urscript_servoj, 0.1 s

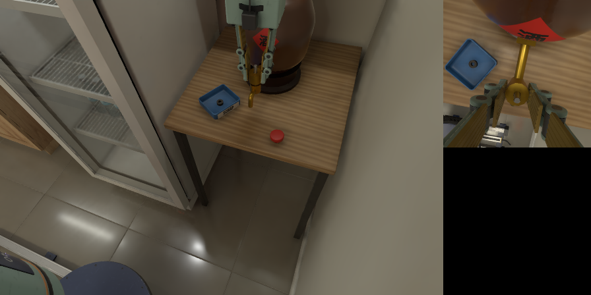R joints 27 49 91 0 40 -30, 793 -385 179, 0 0 -100, 6 -100 0, 36. Torso joints 165. Base. Camera 207 -575 720, 49 28 -83, 37 -92 -9
servoj([0.4672, 0.8496, 1.5938, 0.0013, 0.6982, -0.5251])
rq_move(203)
set_torso([0.165])
set_base([0.000, 0.000, 0.0000])

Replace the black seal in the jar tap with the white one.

servoj([0.4672, 0.8495, 1.5940, 0.0013, 0.6978, -0.1848])
rq_move(217)
set_base([0.000, 0.000, 0.0001])
